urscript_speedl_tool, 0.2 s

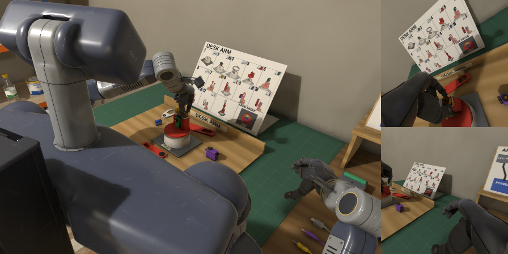R 279 507 536, -35 80 49, 44 -33 84, 68, tips 15 5 124, 24 89 125, 6 88 125, -10 40 66, -22 39 59. L -2 513 885, 0 100 0, -44 0 -90, 7, tips 15 -32 124, 15 -64 125, 7 -43 71, -10 -40 63, -22 -39 57. Base. Camera 657, 2 55 84, 100 -3 0

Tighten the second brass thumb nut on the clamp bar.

speedl(in_tool([-0.003, 0.000, -0.001, 0.00, 0.00, 0.00]), a=5) # right
rq_move(74) # right
set_thumb([0.000, 0.000, 0.000]) # right
set_index([0.000, 0.000, 0.000]) # right
set_middle([0.000, 0.000, 0.000]) # right
set_ring([0.000, 0.000, 0.000]) # right
set_little([0.000, 0.000, 0.000]) # right
speedl(in_tool([0.002, -0.001, -0.001, 0.00, -0.02, -0.57]), a=5) # left
rq_move(255) # left
set_thumb([0.005, -0.055, -0.017]) # left
set_index([0.008, 0.050, -0.015]) # left
set_middle([0.000, 0.001, -0.023]) # left
set_ring([0.003, -0.001, -0.019]) # left
set_little([0.005, -0.003, -0.016]) # left
set_base([0.000, 0.000, 0.00])
